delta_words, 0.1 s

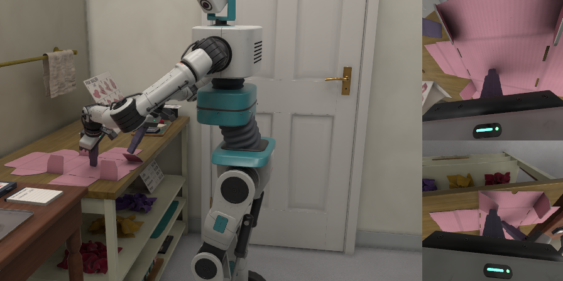R -312 516 1734, -48 87 -7, -29 -24 -92, 0. L -454 559 1699, -16 87 47, -29 41 -87, 0. Base. Camera 577, 0 26 96, 100 -1 0

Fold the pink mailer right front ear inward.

R right 35 down 8 near 11 tipaway 8 cw 1 open 1 L right 4 down 18 near 8 tipnear 2 tipright 1 open 1 B500500500
